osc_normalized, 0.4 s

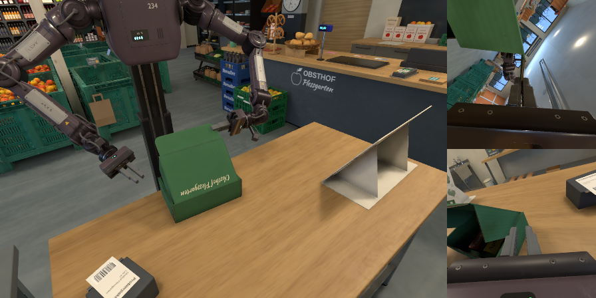R 454 -204 930, 81 45 -37, 39 -89 -24, 14. L 428 111 1014, -3 -100 0, 49 -1 87, 2. Base. Camera 1168 -241 1427, -75 39 -53, 49 87 -5

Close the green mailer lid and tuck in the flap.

[0.428, -0.016, -0.043, 0.104, 0.679, 0.012, 0.74, -0.081, 0.004, -0.171, -0.015, -0.676, 0.008, 1.00, 0.000, 0.000, 0.000]
